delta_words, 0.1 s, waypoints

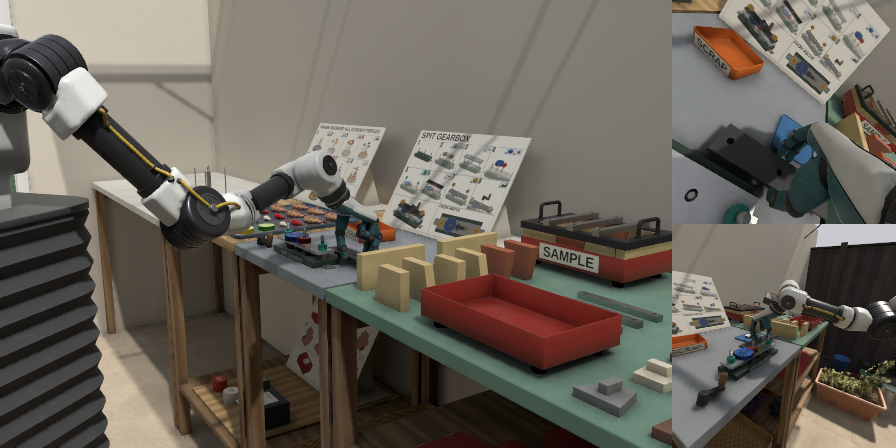R 41 357 1421, 0 100 0, 86 0 51, 44, tips 15 16 124, 24 75 125, 6 75 125, -10 41 56, -22 41 51. Base. Camera 386, 0 20 98, 100 1 0

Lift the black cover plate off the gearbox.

R left 10 up 30 away 10 ccw 1 close 6t500506500i500497500m500497500r500499509l501498509 B500500500
